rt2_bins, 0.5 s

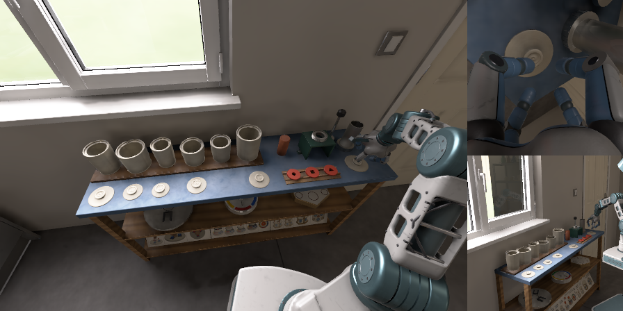R 693 -253 848, 45 -12 -88, 62 -67 41, 48, tips 0 -33 157, 33 0 158, 0 33 158, -33 0 158. Base. Camera 17 181 1443, 66 15 -74, 22 -97 0

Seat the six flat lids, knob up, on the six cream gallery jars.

0 132 128 117 137 164 129 179 128 128 128 128 128 128 128 128 128 128 128 128 128 128 128
